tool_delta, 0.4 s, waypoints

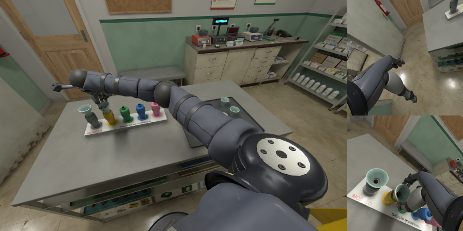R -370 411 497, 0 100 0, -26 0 96, 53, tips 15 12 125, 24 80 126, 6 80 126, -10 40 63, -21 40 56. L -578 284 -183, 0 100 0, 65 0 -76, 96, tips 15 12 123, 21 -106 124, 4 -106 125, -13 -107 122, -28 -104 102. Base. Head -41 45. Camera 580, 0 70 71, 100 0 0

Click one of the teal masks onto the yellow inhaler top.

R474499488500500503519t500487500i500514500m500515500r500500502l500500501 L500500500 B500500500
